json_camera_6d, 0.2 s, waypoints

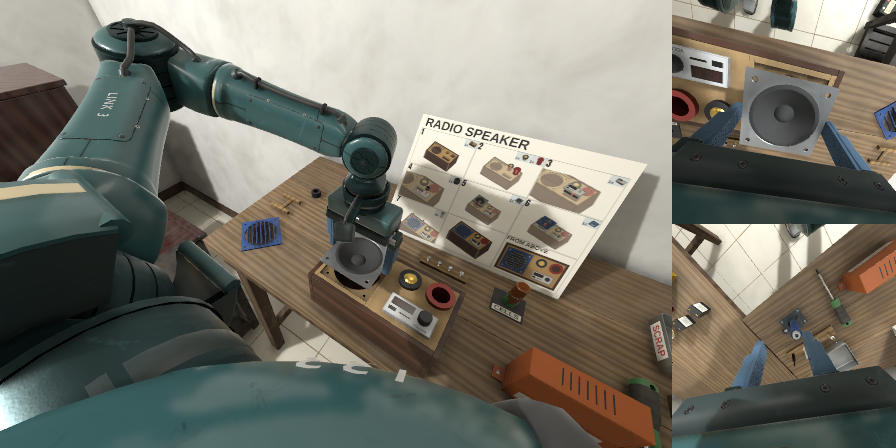R 531 254 110, 0 70 71, -52 -61 60, 49. L 44 51 475, 0 71 71, -81 -42 42, 105. Base. Head 37 45. Camera 1320, 0 -71 -71
{"right": {"position": [0.531, 0.254, 0.110], "rotation": [-0.853, 0.372, -0.365, -0.521, -0.608, 0.599], "gripper": 0.049}, "left": {"position": [0.044, 0.051, 0.475], "rotation": [-0.593, 0.569, -0.570, -0.805, -0.418, 0.421], "gripper": 0.105}, "base": [0.000, 0.000, 0.000], "head": [0.651, 0.786]}

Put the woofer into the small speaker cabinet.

{"right": {"position": [0.531, 0.254, 0.109], "rotation": [-0.850, 0.375, -0.370, -0.527, -0.603, 0.599], "gripper": 0.049}, "left": {"position": [0.044, 0.064, 0.488], "rotation": [-0.593, 0.571, -0.568, -0.805, -0.414, 0.424], "gripper": 0.095}, "base": [0.000, 0.000, 0.000], "head": [0.637, 0.786]}
